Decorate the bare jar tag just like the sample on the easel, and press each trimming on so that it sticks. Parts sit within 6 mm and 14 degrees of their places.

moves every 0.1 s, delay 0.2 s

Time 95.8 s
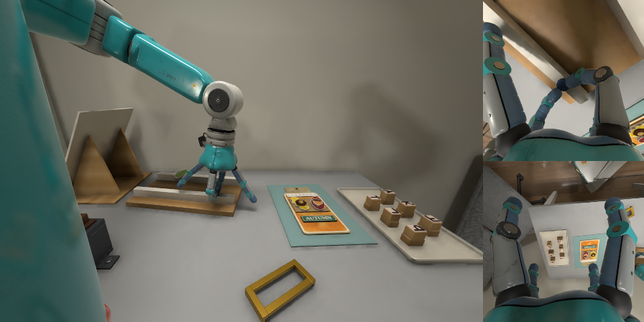C519 R569501282499600500434499575126t500427623i572500623m500572623r428500623e603457218 L484556349487599502515500599013t500513611i588500614m500487611r411500614e428469354 E549519

L499485500t500492495i495500503m500512492
L500490500t500492494i494500503r499500499
Lt500491494i495500503m500513491
Li495500503r498500499
hold
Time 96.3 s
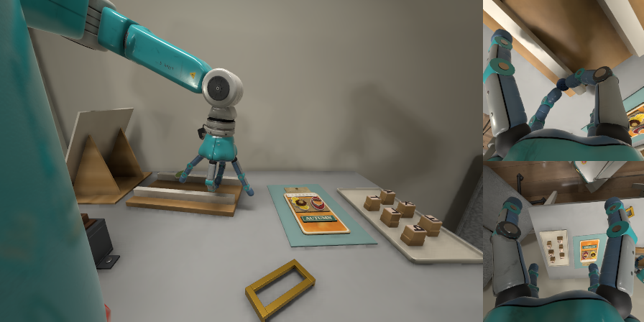C519 R569501282499600500434499575126t500427623i572500623m500572623r428500623e603457218 L484551349487599502515500599013t500513611i581500619m500487611r417500619e426466353 E549519

L500497499t500492495i497500502m500512492
L506490497t500494496m500510494r499500499
L514484494500499500500m500508495
L527483490500498499500t500495497m500507496
L537486486500497498500t500496497i501500499r502500501
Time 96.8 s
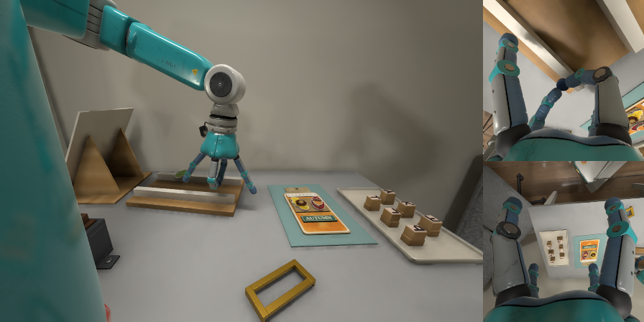C519 R569501282499600500434499575126t500427623i572500623m500572623r428500623e603457218 L487548348487599502515500599013t500513612i576500622m500487611r416500618e428466354 E549519

L545490483499496498500m500506496e541502507
L549494481499495497500i502500499
L550498481500495496500t500497498i503500498m500505497
L550500481500495496500i504500498
L550503481500495496500i504500498r500500499
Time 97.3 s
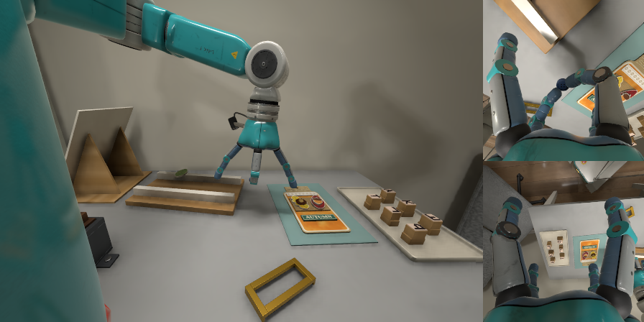C519 R569500282499600500434499575126t500427623i572500623m500572623r428500623e603457218 L508543340491600500508500600013t500513612i578500621m500487611r418500619e445466357 E549519

L549506481500495496500r499500499
L544510483500495497500i503500498r499500499
L538513485500495497500e536510491
L527515489500495496500r499500499
L516515493500496497500
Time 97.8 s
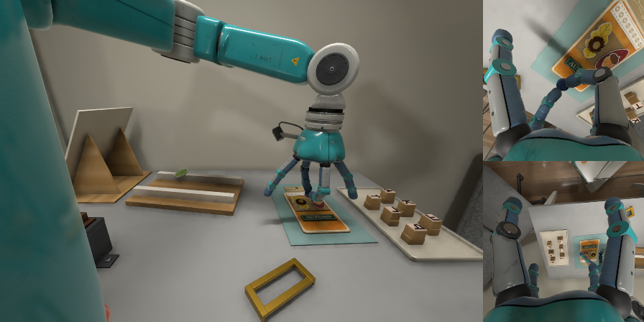C519 R569500282499600500434499575126t500427623i572500623m500572623r428500623e603457218 L535547331496600500499500600013t500513612i582500619m500487611r417500618e469473355 E549519

L506510496500498498500i501500499
Lr499500500
hold
hold
L499503500504500499500
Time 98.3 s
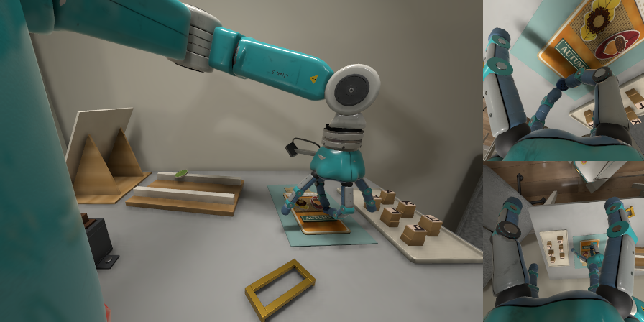C519 R569501282499600500434499575126t500427623i572500623m500572623r428500623e603457218 L541553329500600500494500600013t500513612i583500617m500487611r416500617e477477353 E549519

L499508500508500499500
L499510499509500499500
L500509499509500499500
L499510499506500500500
L499511499
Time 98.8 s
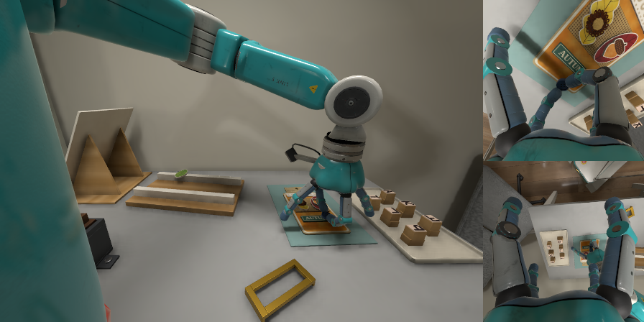C519 R569501282499600500434499575126t500427623i572500623m500572623r428500623e603457218 L541557329501599510494490599013t500513612i584500617m500487611r416500618e479478352 E549519

L499510500
L499507500t500498499m500504498
L499503499t500499499m500501499
Lt500501500m500499500
Lt500502500m500498500
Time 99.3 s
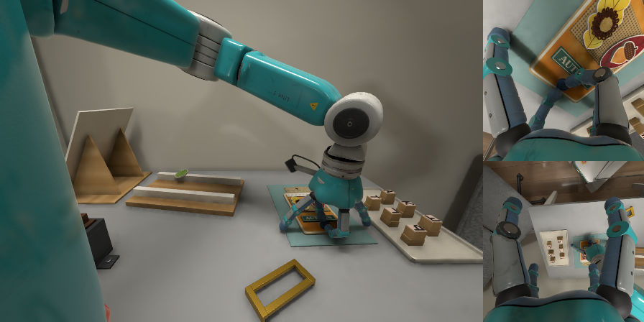C519 R569501282499600500434499575126t500427623i572500623m500572623r428500623e603457218 L541562329501599514494486599013t500513612i584500617m500487611r416500618e481481351 E549519

Lt500504500m500496500
Lt500504500
Li501500500r499500500
Li506500496r494500496
Li507500495r492500494
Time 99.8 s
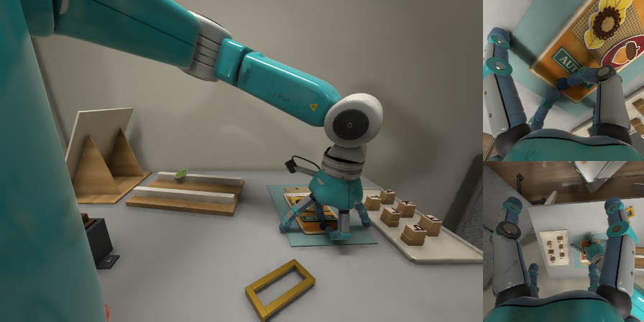C519 R569501282499600500434499575126t500427623i572500623m500572623r428500623e603457218 L541562329501599514494486599020t500517612i584500617m500484611r416500618e481481351 E549519

Li508500494r492500494
Lr493500494
hold
Li503500498r494500495
hold
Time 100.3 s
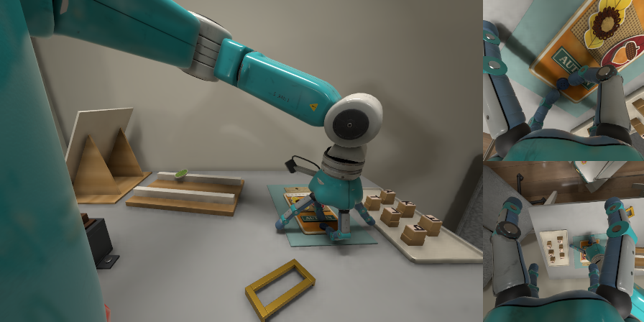C519 R569501282499600500434499575126t500427623i572500623m500572623r428500623e603457218 L541562329501599514494486599022t500518612i593500611m500483611r408500612e481481351 E549519

L500493500i502500499r497500497
L499489501i502500499r498500498
L499491507501500499500
L498497513502500498500
L499502511
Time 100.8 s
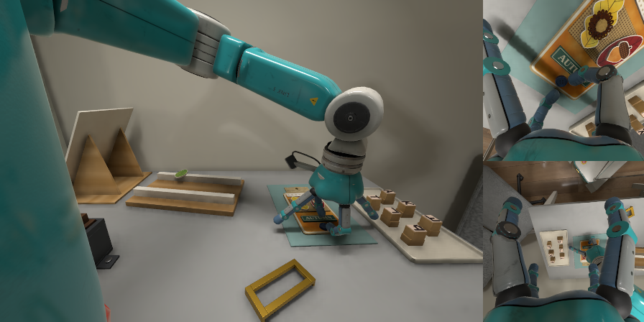C519 R569501282499600500434499575126t500427623i572500623m500572623r428500623e603457218 L541559331501599515494486599022t500518612i596500609m500483611r404500609e480479352 E549519

L499505504
L499506500
L499504499
L499502500
hold
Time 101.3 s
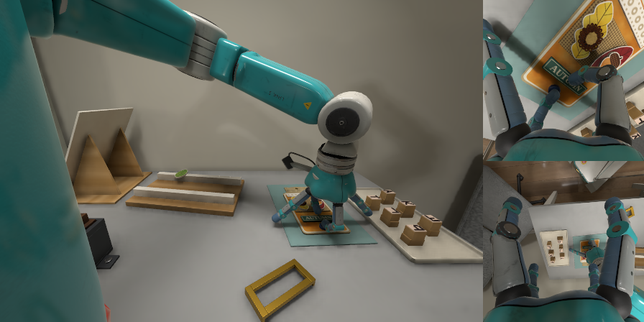C519 R569501282499600500434499575126t500427623i572500623m500572623r428500623e603457218 L541561334503599516493485599021t500518612i595500609m500484610r404500609e479480352 E549519

L499501500
Lm500498502
Lm500497503
hold
L499499500t500504499m500492503
L499489500t500512500m500481503
L499477500499500500500t500515503m500473506
L500461501497500501500t500512503m500482504
Re500500499 L500450501494500501500m500494502e491473502
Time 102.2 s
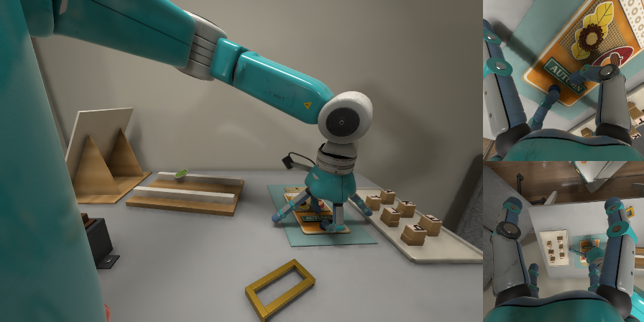C520 R569501282499600500434499575126t500427623i572500623m500572623r428500623e603457218 L541560333503599515493485599030t500522611i595500609m500479611r404500609e478480352 E549519

L501446501493500501500m500502500e490470501
L500448501493500502500m500504499e491475500
L500457501494500502500
L500470501495500501500
L500485500497500500500
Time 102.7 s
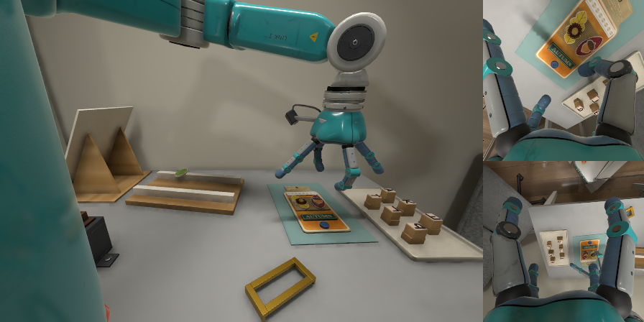C519 R569500282499600500434499575126t500427623i572500623m500572623r428500623e603456218 L541533334500600504494496600056t500534614i595500609m500465615r404500609e473464353 E549519

hold
L499498499
hold
hold
hold
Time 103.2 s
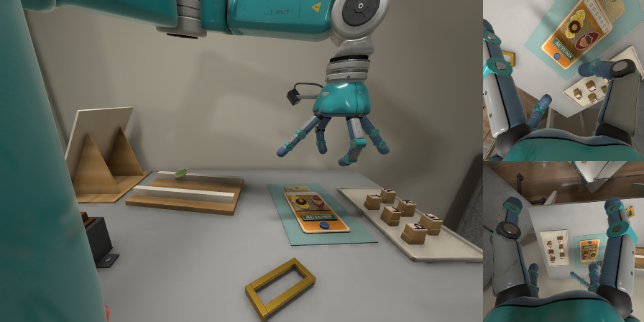C519 R569500282499600500434499575126t500427623i572500623m500572623r428500623e603456218 L541528334500600501494499600055t500534614i595500609m500466614r404500609e472463353 E549519

hold
hold
hold
hold
hold
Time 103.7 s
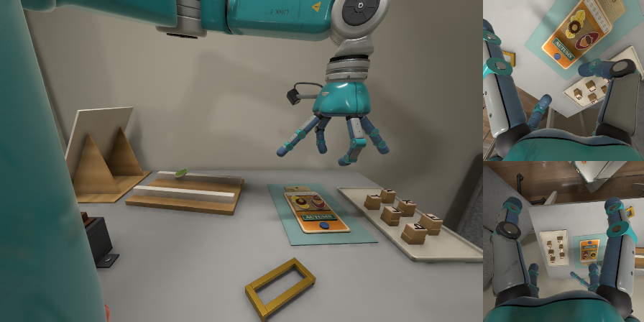C519 R569500282499600500434499575126t500427623i572500623m500572623r428500623e603456218 L541528334500600501494499600055t500534614i595500609m500466614r404500609e472463353 E549519

done
